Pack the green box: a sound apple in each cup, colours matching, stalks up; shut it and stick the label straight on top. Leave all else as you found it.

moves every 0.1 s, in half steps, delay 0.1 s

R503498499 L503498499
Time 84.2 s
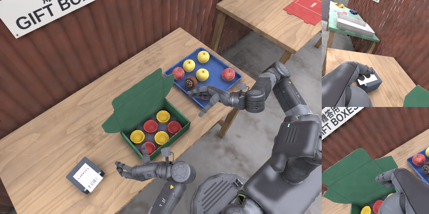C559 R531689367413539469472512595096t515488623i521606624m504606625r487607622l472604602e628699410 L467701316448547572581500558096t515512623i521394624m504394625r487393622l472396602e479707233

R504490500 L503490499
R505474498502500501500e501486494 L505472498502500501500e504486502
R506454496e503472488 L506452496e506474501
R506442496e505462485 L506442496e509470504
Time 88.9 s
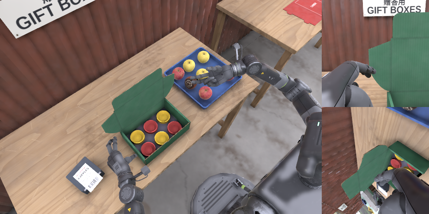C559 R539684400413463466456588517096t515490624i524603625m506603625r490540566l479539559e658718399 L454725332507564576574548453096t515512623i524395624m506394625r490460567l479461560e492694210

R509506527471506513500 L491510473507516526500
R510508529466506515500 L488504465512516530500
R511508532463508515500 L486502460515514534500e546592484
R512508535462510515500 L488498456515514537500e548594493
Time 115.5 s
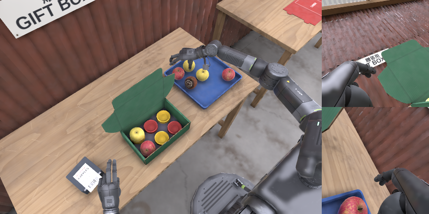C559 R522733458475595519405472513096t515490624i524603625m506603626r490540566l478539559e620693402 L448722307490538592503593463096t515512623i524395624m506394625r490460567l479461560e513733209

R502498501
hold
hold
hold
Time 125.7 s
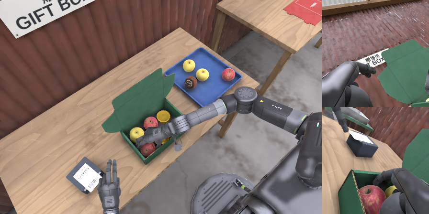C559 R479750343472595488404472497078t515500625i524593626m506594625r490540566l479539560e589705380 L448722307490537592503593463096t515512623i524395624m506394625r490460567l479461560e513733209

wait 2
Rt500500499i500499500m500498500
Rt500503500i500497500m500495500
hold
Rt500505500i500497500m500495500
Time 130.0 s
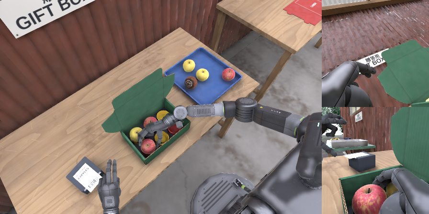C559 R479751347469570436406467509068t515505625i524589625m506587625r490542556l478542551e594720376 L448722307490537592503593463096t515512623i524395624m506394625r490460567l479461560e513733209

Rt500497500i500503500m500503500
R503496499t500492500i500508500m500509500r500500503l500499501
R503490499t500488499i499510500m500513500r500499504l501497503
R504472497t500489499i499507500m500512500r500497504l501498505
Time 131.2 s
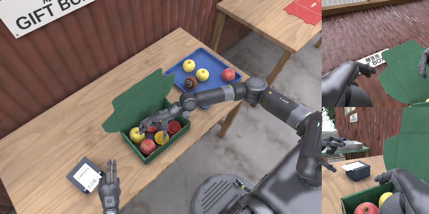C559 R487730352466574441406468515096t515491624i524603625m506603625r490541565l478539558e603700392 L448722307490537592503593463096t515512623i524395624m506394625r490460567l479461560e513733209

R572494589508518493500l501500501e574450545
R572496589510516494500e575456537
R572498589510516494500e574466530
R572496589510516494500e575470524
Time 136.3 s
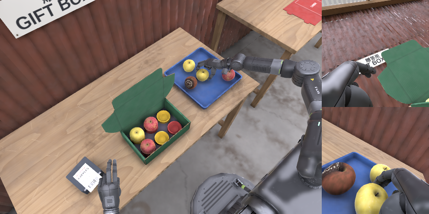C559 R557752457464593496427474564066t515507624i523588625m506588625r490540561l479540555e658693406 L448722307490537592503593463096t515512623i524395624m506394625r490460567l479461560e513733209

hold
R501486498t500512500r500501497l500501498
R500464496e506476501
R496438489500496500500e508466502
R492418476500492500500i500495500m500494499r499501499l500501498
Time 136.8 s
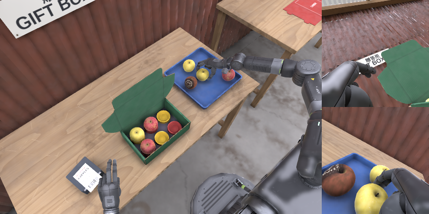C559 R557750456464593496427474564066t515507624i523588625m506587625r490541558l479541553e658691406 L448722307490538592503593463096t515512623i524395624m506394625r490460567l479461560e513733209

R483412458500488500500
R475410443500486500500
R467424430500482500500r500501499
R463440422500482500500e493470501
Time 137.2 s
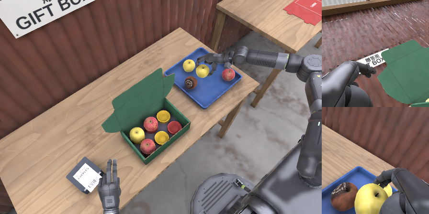C559 R554734449464593494423474558066t515507624i524588625m506587625r490542557l478542551e660684406 L448722307490537592503593463096t515512623i524395624m506394625r490460567l479461560e513733209

R458462413500480500500e486476502
R454480404500480500500e479482503
R452492398500482500500
R450496397500482500500
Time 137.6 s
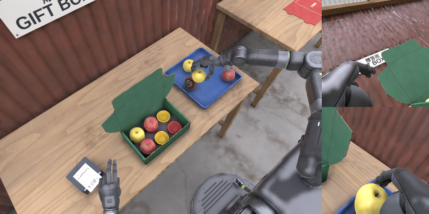C559 R545725432466593489416474548066t515507624i524588625m506587625r490542556l478542551e658679406 L448722307490537592503593463096t515512623i524395624m506394625r490460567l479461560e513733209

R450496397500482500500
R449498399499480502500e459494502
R447498400499480502500e448492501
R440498404500482500500e436496500
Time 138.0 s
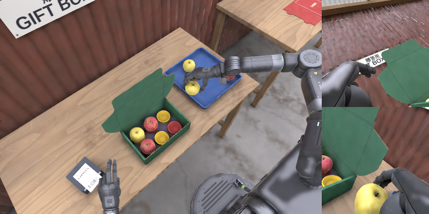C559 R535725412467593486411474537066t515507624i524588625m506587625r490542556l478542551e650678407 L448722307490537592503593463096t515512623i524395624m506394625r490460567l479461560e512733209

R436498408500482500500e430498497
R433496409499482502500e423498493
R432496411499482502500e419498489
R432496411500482500500e414500485
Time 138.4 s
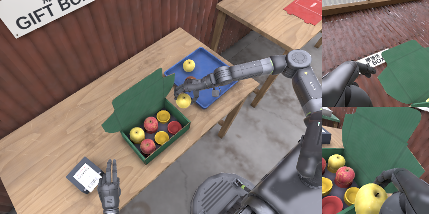C559 R522725393469593481407474525066t515507624i524588625m506587625r490542556l478542551e637677406 L448722307490537592503593463096t515512623i524395624m506394625r490460567l479461560e513733209

R431496413500482500500e412502479
R432500411500482500500e412506475
R433504414499482502500e417506470
R437512420499482502500
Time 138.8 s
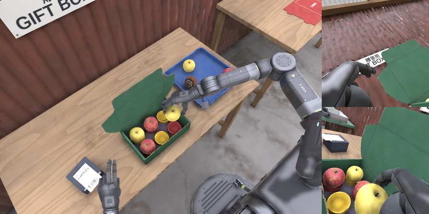C559 R507726375472593478404475513066t515507624i524588625m506587625r490542556l478542551e620678403 L448722307490537592503593463096t515512623i524395624m506394625r490460567l479461560e513733209

R449514435501486503500
R466512452501490503500
R482504473500494500500
R494500490500498500500
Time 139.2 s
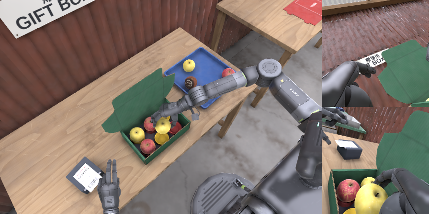C559 R496729361474593475403474503066t515507624i524588625m506587625r490542556l478542551e607680397 L448722307490537592503593463096t515512623i524395624m506394625r490460567l479461560e513733209

hold
hold
hold
hold
hold
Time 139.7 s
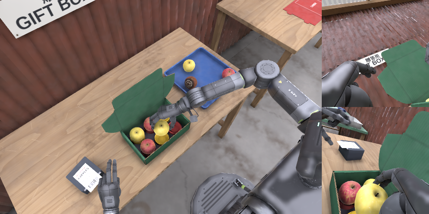C559 R495729360475593475403474502066t515507624i524588625m506587625r490542556l478542551e605681396 L448722307490537592503593463096t515512623i524395624m506394625r490460567l479461560e513733209

R504496500
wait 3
R502522501
R502550501
R503576499e491538496
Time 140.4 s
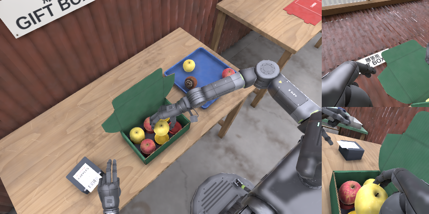C559 R495730360474593475403474502066t515507624i524588625m506587625r490542556l478542551e605682396 L448722307490537592503593463096t515512623i524395624m506394625r490460567l479461560e513733209

R503580499e490540493
R503572499e488540492
R503554499e493534492
R503532499
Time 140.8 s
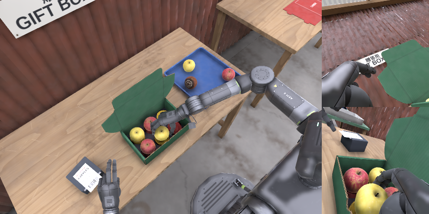C559 R495746360475593475403474502066t515507624i524588625m506587625r490542556l478542551e604690395 L448722307490537592503593463096t515512623i524395624m506394625r490460567l479461560e513733209

R502514501
R502504501
hold
hold
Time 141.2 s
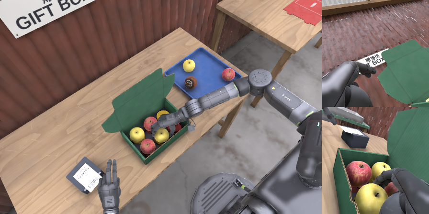C559 R495751360475593475403474502066t515507624i524588625m506587625r490542556l478542551e604693394 L448722307490537592503593463096t515512623i524395624m506394625r490460567l479461560e513733209

hold
R503498499t500506500i500497500m500497500
Rt499500500i500499500m500499500
Rt500499500i500501500m500501500
Rt500499500i500502500m500502500
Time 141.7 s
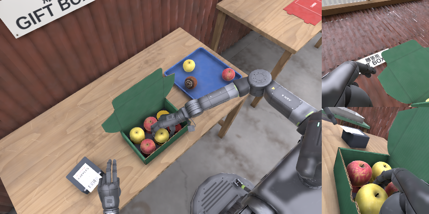C559 R495751360475593475403474502068t514505624i524588625m506588625r490542556l478542551e604693394 L448722307490537592503593463096t515512623i524395624m506394625r490460567l479461560e513733209

Rt501499500i500503500m500503500
Rt501498500i500503500m500503500
Rt501491500i500508500m500508500r500500503l500499503
R504492502t500486499i500509501m500513500r500499504
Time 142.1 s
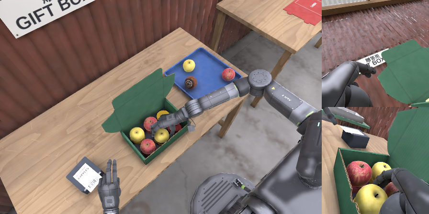C559 R495751360475593475403474502073t515503624i524591625m506591625r490542556l478542551e604693394 L448722307490537592503593463096t515512623i524395624m506394625r490460567l479461560e513733209

R504474500i500511500r500497504l501498506
R505448498t500494500r500499505l500499504
R507422499l500500502
R513406502503502499500r500500504l500500502e511440510
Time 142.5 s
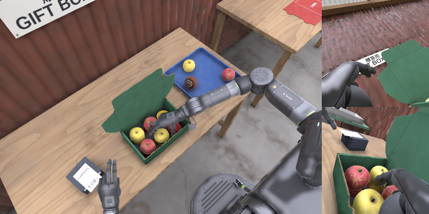C559 R495745360475593475403474502096t515489624i524603625m506603625r490540562l478540556e604691395 L448722307490537592503593463096t515512623i524395624m506394625r490460567l479461560e513733209

R522404511505506498500r500500502e521432512
R533414523507508499500r500500502e531438515
R547440550509510500500r500500502l500500502e549454522
R558464573510512498500
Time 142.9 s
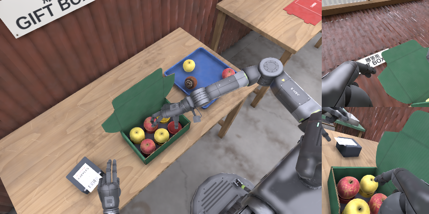C559 R500727363474594479403475505096t515490624i524603625m506603625r490540565l478539558e609679398 L448722306490537592503593463096t515512623i524395624m506394625r490460567l479461560e513733209

R564486592510512498500
R565494599510512498500l501500501
R566498602510512498500e573488520
R567498600511512496500
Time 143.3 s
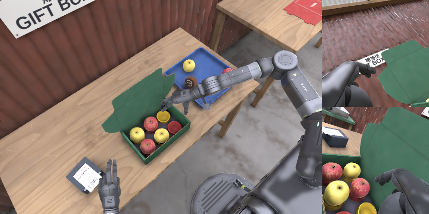C559 R512725382474596488404475512096t515490624i524603625m506603625r490540566l479539560e623675403 L448722307490537592503593463096t515512623i524395624m506394625r490460567l479461560e513733209

R565498599511512496500
R564500601510512498500
R564498601510512498500
R562498602510514498500e558498504
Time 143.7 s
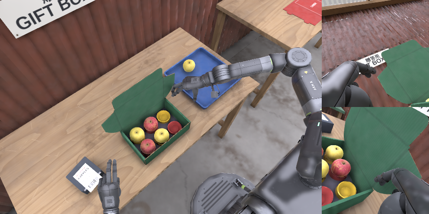C559 R525725402474597497405475518096t515490624i524602625m506603625r490540566l479539560e637674406 L448722307490537592503593463096t515512623i524395624m506394625r490460567l479461560e513733209

R551500605510512498500e539496502
R539502611510512498500
R527508613511512496500
R517510615513514497500
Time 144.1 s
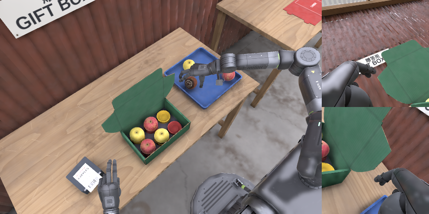C559 R534725424476597506406475525096t515490624i524602625m506603625r490540566l479539560e646674407 L448722306490537592503593463096t515512623i524395624m506394625r490460567l479461560e513733209

R511510619512514499500
R511508619510512498500
R510510616510512498500e464520500
R510512616512512499500e459520498
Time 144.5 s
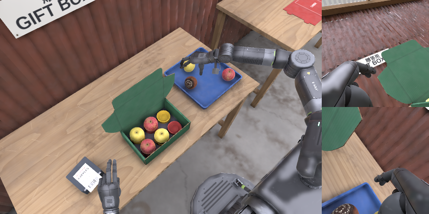C559 R537728448479597514408475531096t515490624i524602625m506603625r490540566l479539560e643678407 L448722307490537592503593463096t515512623i524395624m506394625r490460567l479461560e513733209

R510518612512512499500
R510520603512512499500
R509520578509510500500
R504514551507506499500
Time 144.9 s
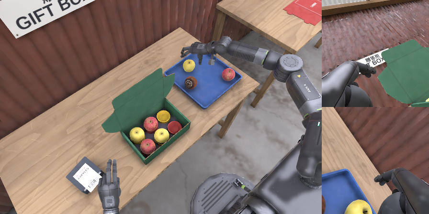C559 R538732470481596522411474537096t515490624i524602625m506603625r490540566l479539560e633684406 L448722307490538592503593463096t515512623i524395624m506394625r490460567l479461560e513733209

R504506524
R503500508
hold
hold
hold
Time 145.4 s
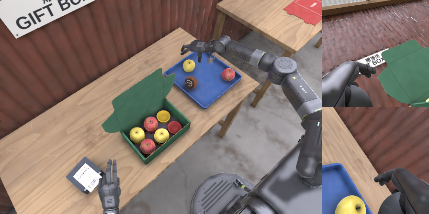C559 R539733474482595525411473538096t515490624i524602625m506603625r490540566l479539560e629687405 L448722307490537592503593463096t515512623i524395624m506394625r490460567l479461560e513733209

R502518501t500507501i500497500m500495500
R502540501i500497500
R503562499i500498500m500495500
R501568498t500504500i500502499m500495500
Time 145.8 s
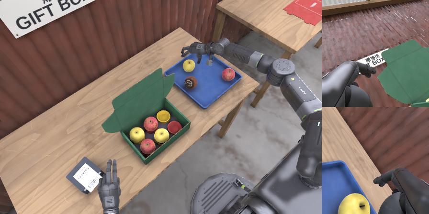C559 R538738474482595525411474538086t515496625i523596627m506599625r490540566l479539560e628689405 L448722307490537592503593463096t515512623i524395624m506394625r490460567l479461560e513733209

R503562499m500495500
R503548499t500503500i500505498m500495500
R503528499t500503500i501509498m500495500
R503516499t500503500m500495500
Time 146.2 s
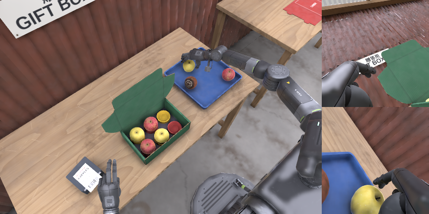C559 R538750474482595525411473538080t515500625i523596627m506593625r490540566l479539560e626696403 L448722307490537592503593463096t515512623i524395624m506394625r490460567l479461560e513733209

R502506501t500503500m500495500
Rt500503500i500504499m500495500
Rm500495500
Rt500503500m501500500
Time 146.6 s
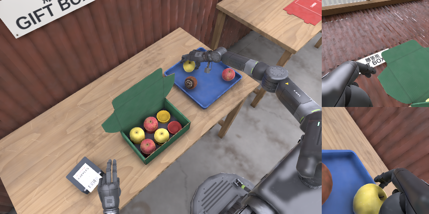C559 R538752475482595525411473538077t515503625i524603625m506588625r490540566l479539560e625698403 L448722307490537592503593463096t515512623i524395624m506394625r490460567l479461560e513733209

Rt500498500m501500500
Rt500503500i500498501m500498500r500500499l500500499
Rt500508500i500495501m500495499r500500497l500500497
Rt500511500i500494502m499494499
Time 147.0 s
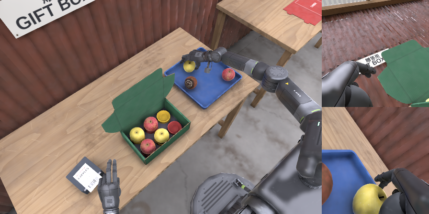C559 R538752474482595525411473538076t516504625i524603625m507587625r490540566l479539559e625698403 L448722307490537592503593463096t515512623i524395624m506394625r490460567l479461560e513733209

Rr500500497
Rt500510500i500499500m500493500r500500497l501500498
Rr500500497l501501498
Rt499509500m500492499r500500497l501501498
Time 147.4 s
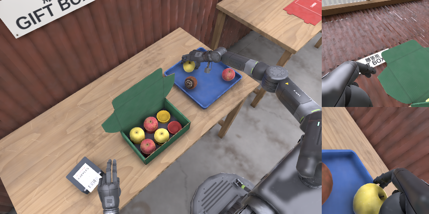C559 R538752475482595525411474538070t516507625i524596627m506587625r490540562l479540556e625698403 L448722307490537592503593463096t515512623i524395624m506394625r490460567l479461560e513733209

Rm500491499r500500497l500500498
Ri500499500l500500498
Rr500501497l500500498
hold
Rt499510500l500501498
hold
Rr499501499
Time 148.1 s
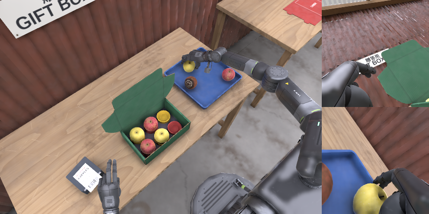C559 R538752474482595525411473538069t515507625i523595627m506587625r490541557l479541552e625698403 L448722307490537592503593463096t515512623i524395624m506394625r490460567l479461560e513733209

hold
Ri498502499l500501499
Ri498494501
Ri499494501
hold
Ri500494501
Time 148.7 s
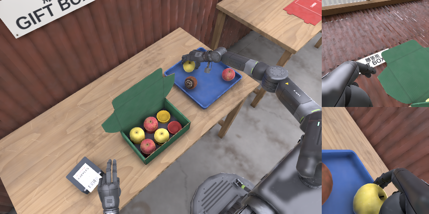C559 R538752475482595525411473538067t515507625i522590628m506587625r490542557l478542551e625698403 L448722307490537592503593463096t515512623i524395624m506394625r490460567l479461560e513733209

Ri500494501
hold
Ri499495500m500493499
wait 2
R502476496
R502450492e519462511
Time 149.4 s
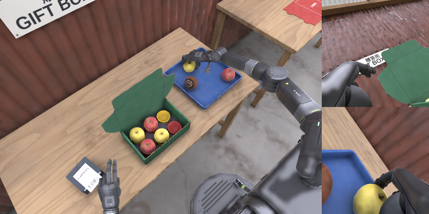C559 R538752475482595525411473538066t515506625i521588628m506586625r490542557l478542551e625698403 L448722307490537592503593463096t515512623i524395624m506394625r490460567l479461560e513733209

R502422479499498502500e534442517
R502412461499496502500
R500408442500492500500
R498416428500490500500
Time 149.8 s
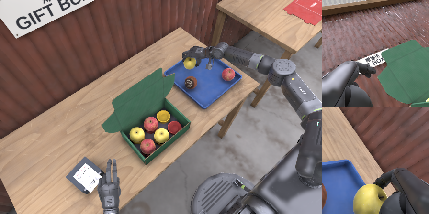C559 R538739470481595525411473536066t515506625i521588628m506586625r490542557l478542551e631688406 L448722307490537592503593463096t515512623i524395624m506394625r490460567l479461560e513733209

R495434415500490500500
R493454405498490499500e538454501
R492474394498490499500e530458499
R491488386498490499500e526466497
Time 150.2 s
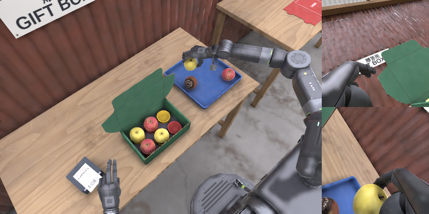C559 R536726455480595524409473530066t515506625i521587628m506586625r490542557l478542551e640677407 L448722307490537592503593463096t515512623i524395624m506394625r490460567l479461560e513733209

R493496383499490502500 L503496499
R491498382499488502500
R491498382498488499500
R490496384498490499500
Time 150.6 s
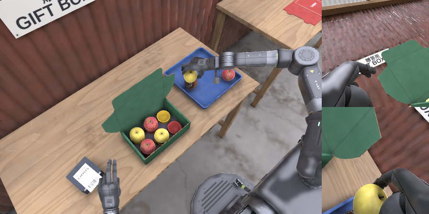C559 R534725432478595522407473524066t515506625i521587628m506586625r490542557l478542551e645673406 L448722307490537592503593463096t515512623i524395624m506394625r490460567l479461560e513733209

R484496387500490500500
R475498396499490502500e470500498
R453498414499490502500e445494495
R431498428498490499500
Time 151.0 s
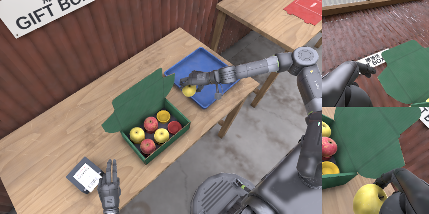C559 R530725409477595521405473517066t515506625i521587628m506586625r490542557l478542551e642673406 L448722307490537592503593463096t515512623i524395624m506394625r490460567l479461560e513733209

R412498443500488500500
R401502452500488500500
R403508457500490500500
R410510460499492502500e409508468
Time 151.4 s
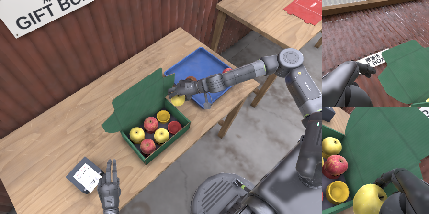C559 R514726397476595519404474510066t515506625i521587628m506586625r490542557l478542551e625673404 L448722306490537592503593463096t515512623i524395624m506394625r490460567l479461560e512733209

R434512470499494502500
R460510482
R484504492502498501500
R496496498
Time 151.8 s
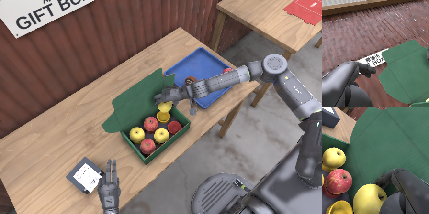C559 R499729390475595517404474506066t515506625i521587628m506586625r490542557l478542551e611675398 L448722307490537592503593463096t515512623i524395624m506394625r490460567l479461560e513733209

hold
R503496499499500502500
hold
hold
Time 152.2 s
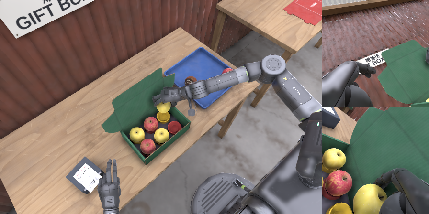C559 R498729390475595518404473505066t515506625i521587628m506586625r490542557l478542551e610675398 L448722307490537592503593463096t515512623i524395624m506394625r490460567l479461560e513733209

R502522501
R502548501
R502576501
R502580501e487550496
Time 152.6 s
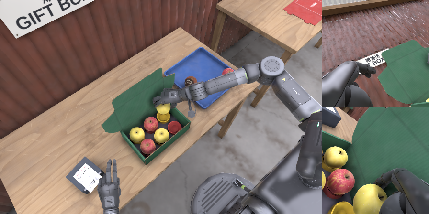C559 R498734390475595517404473505066t515506625i521587628m506586625r490542557l478542551e609679398 L448722306490537592503593463096t515512623i524395624m506394625r490460567l479461560e513733209

R503572499
R503554499
R503534499
R503516499
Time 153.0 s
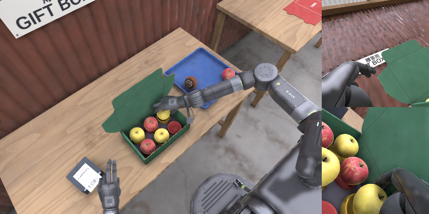C559 R498748390474595517404473505066t515506625i521587628m506586625r490542557l478542551e608688397 L448722307490537592503593463096t515512623i524395624m506394625r490460567l479461560e513733209

hold
hold
hold
Rt498500501i500501500m500505500
Rt498502501i499500500
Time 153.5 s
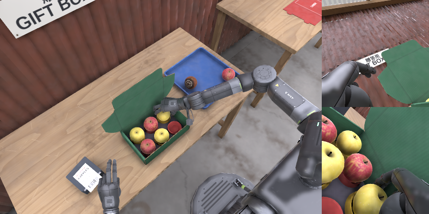C559 R498751390474595517404473505066t515506625i521587628m506586625r490542557l478542551e608690397 L448722307490537592503593463096t515512623i524395624m506394625r490460567l479461560e513733209

Rt498502501m501506500
Rt499501501m501506500
Rt499500501i500498501m500506500
Rt499497500
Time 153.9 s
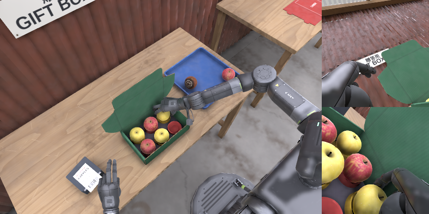C559 R498751390474595517404473505071t513505626i521589628m507592625r490542557l478542551e608690397 L448722307490537592503593463096t515512623i524395624m506394625r490460567l479461560e513733209

Rt498491498i501500500
Rt498487497i501506499
R502500501t499490498i501504500
Rt500497500i501503500
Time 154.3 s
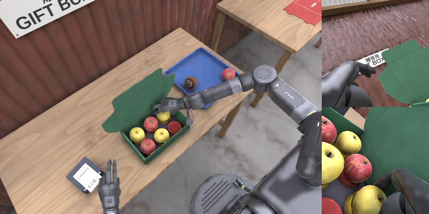C559 R498750390474595517404473505080t511497625i521588629m506597625r490542557l478542551e608690397 L448722307490537592503593463096t515512623i524395624m506394625r490460567l479461560e513733209

Rt501502500i500502499
R504498500t501500500i500504499
Rt500499499i499503499m499500500
R503484499t503496499i502514496m500507500r500498510l501497508
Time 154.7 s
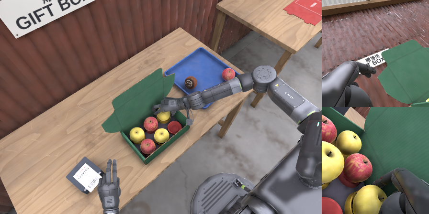C559 R498751390474595517404473505083t512495625i522590628m506597625r490542557l478542551e608690397 L448722307490537592503593463096t515512623i524395624m506394625r490460567l479461560e513733209

R503462499
R507436499t503497500i502512497
R514416498i501506498r500500502l500500503e514438507
R527412504498500499500e526432511
